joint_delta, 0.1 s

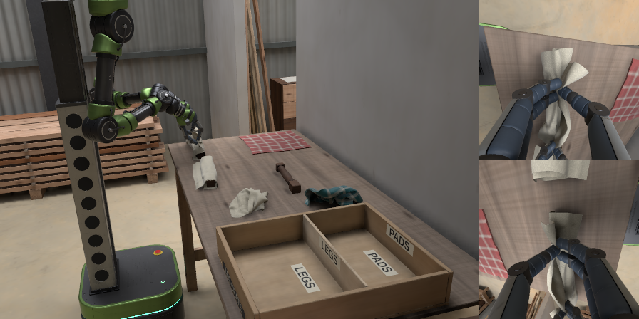R joints -42 -25 126 -41 -60 -131, 375 -74 78, 29 0 -96, -96 0 -29, 0, tips 0 -8 146, 12 4 147, -12 3 147. L joints -41 -26 127 -40 -59 -131, 373 81 78, 29 0 -96, 96 0 29, 0, tips 0 7 146, 12 -5 147, -12 -5 147. Torso joints 704. Base. Camera 104 -1969 685, 23 91 -35, 97 -26 -4

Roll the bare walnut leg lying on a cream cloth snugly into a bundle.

R460469494425525585500t500508496i500494497m500493497 L458473492427519581500t500492497i500508497m500508497 B500500500
